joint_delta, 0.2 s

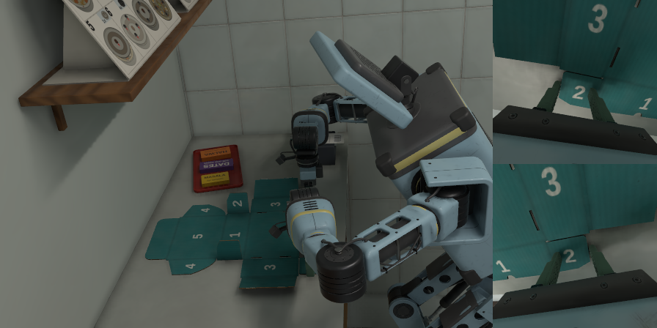R joints 104 47 -75 130 82 -95 82, 391 -165 835, 0 7 -100, -1 -100 -7, 53. L joints 121 46 -95 129 87 -83 82, 398 160 834, 0 -6 -100, -1 -100 6, 53. Torso joints 336. Base. Camera 360 1433 1862, 12 -87 -48, -99 -7 -11

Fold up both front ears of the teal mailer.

R505492507500511498506499 L504496508501509500504499 B500500500
